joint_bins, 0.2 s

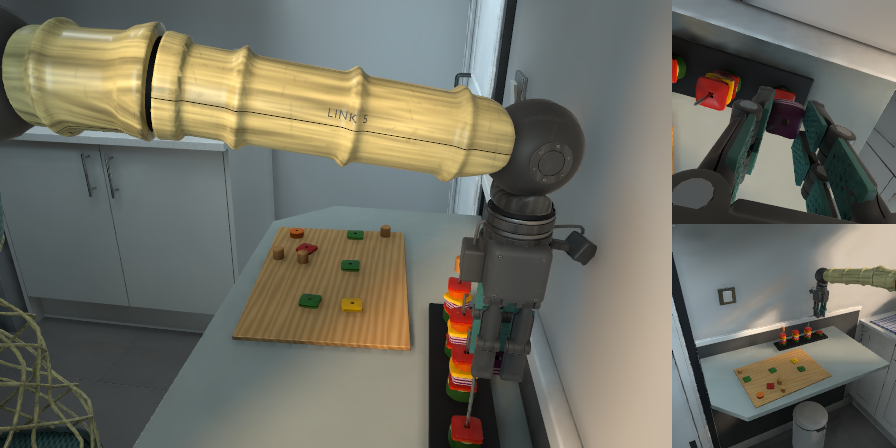R joints 114 43 39 46 -53 -80 13, 909 -660 153, 0 1 -100, -37 -93 -1, 28. Torso joints 686. Camera 637 -1072 525, 20 88 -43, 98 -22 1

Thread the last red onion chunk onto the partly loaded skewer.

129 129 127 130 128 129 129 59 128
